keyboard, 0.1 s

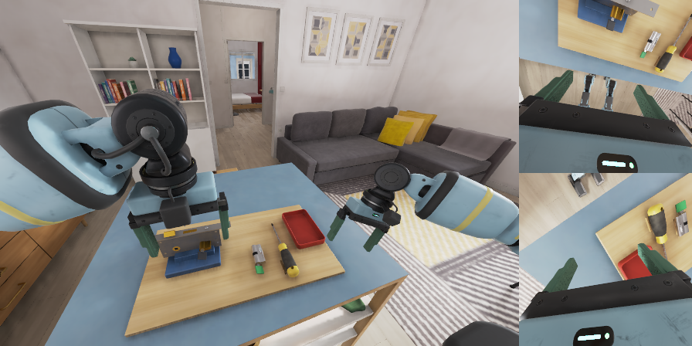R 259 417 328, -33 93 -18, -94 -33 5, 110. L -123 260 208, 0 100 0, 95 0 30, 110. Base. Camera 507, 0 51 86, 100 0 0

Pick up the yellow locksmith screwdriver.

R> a19 f2 q1
